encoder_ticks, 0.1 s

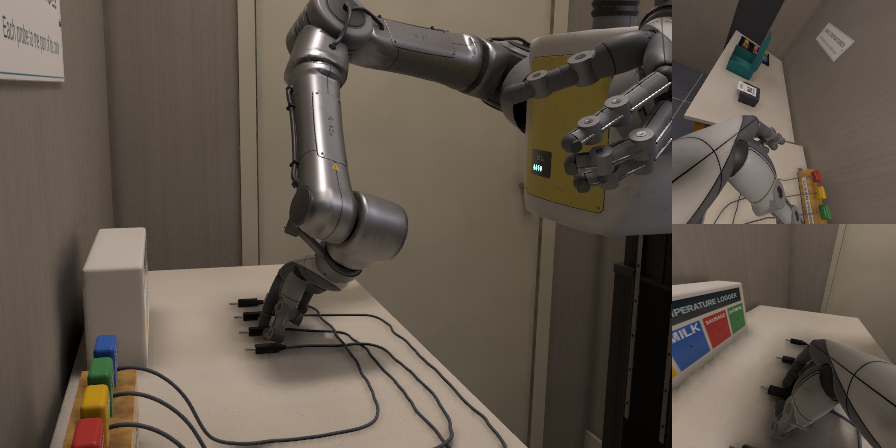R joints 107 6 -119 84 -93 84 18, 569 5 868, 52 -1 -86, -2 -100 0, 11, tips 17 31 121, 18 70 123, 7 47 80, -11 43 72. L joints -44 85 74 144 -117 84 -19, 410 452 1185, 91 -19 -36, -4 -93 38, 104, tips 9 10 133, 25 -112 135, 7 -113 135, -11 -113 131. Torso joints 707. Camera 715 985 1206, -24 -95 -18, -97 24 0
3266,2119,694,2998,986,3006,2250,11,17,31,121,18,70,123,7,47,80,-11,43,72,1545,3018,2893,3688,713,3009,1835,104,9,10,133,25,-112,135,7,-113,135,-11,-113,131,707

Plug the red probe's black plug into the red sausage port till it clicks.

3257,2119,697,2995,978,3011,2248,6,17,36,121,18,64,121,7,47,77,-11,43,69,1545,3020,2891,3687,712,3008,1836,104,9,10,133,25,-112,135,7,-113,135,-11,-113,131,708
